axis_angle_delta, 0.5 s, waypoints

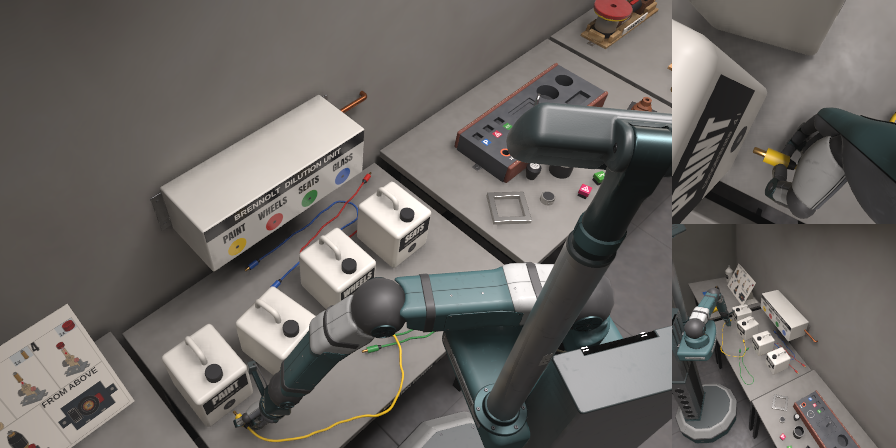R 176 625 37, -7 84 -55, 20 -52 -83, 4, tips 19 33 106, 19 59 108, 6 45 62. Base. Camera -373 544 1469, 59 -16 -79, -25 -97 0

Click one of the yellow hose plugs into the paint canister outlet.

position: 1.5 0.8 0.2; rotation: 0.22 0.25 -0.94 3.6; gripper: 0.0; thumb: 0.1 0.9 -0.4; index: 0.2 -1.1 -0.6; middle: 0.0 -0.1 0.0
base: 0.0 0.0 0.0
